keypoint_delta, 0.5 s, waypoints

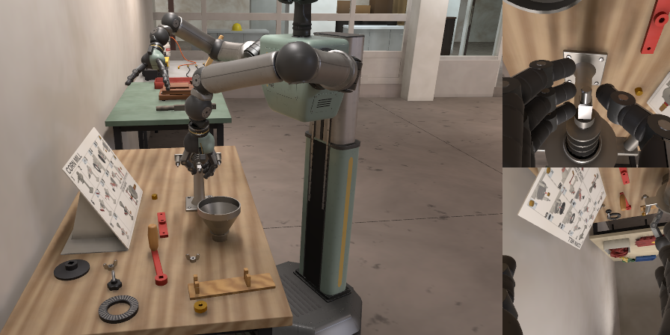R -389 298 1669, -9 66 -75, 99 1 -11, 126, tips 0 -75 145, 23 74 147, 0 74 147, -23 74 147. L -158 502 1287, -5 94 34, -99 -1 -14, 17, tips 0 18 145, 23 -18 146, 0 -17 147, -23 -16 146. Base. Camera 696, 0 36 93, 100 -1 0

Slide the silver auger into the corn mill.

R500500500 L500500500517500502483500498t500486496i500509498m500509498r500508498
